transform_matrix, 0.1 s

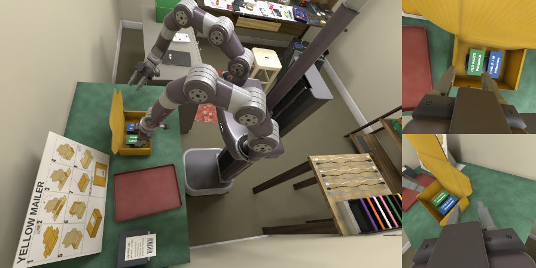R 553 -251 168, 58 63 -52, 71 -70 -6, 40. L 519 36 130, 33 -11 -94, -5 -99 10, 66. Base. Camera 439 466 946, -24 -46 -85, -97 12 21
right matrix: 0.401 0.711 0.577 0.553 0.336 -0.700 0.629 -0.251 0.852 -0.058 -0.520 0.168; gripper: 0.040
left matrix: 0.943 -0.053 0.329 0.519 -0.017 -0.994 -0.110 0.036 0.333 0.098 -0.938 0.130; gripper: 0.066
base: 0.000 0.000 0.000

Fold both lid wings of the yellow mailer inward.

right matrix: 0.259 0.880 0.399 0.580 0.398 -0.474 0.786 -0.242 0.880 -0.045 -0.473 0.177
left matrix: 0.823 -0.098 0.560 0.519 -0.016 -0.989 -0.150 0.062 0.568 0.114 -0.815 0.147
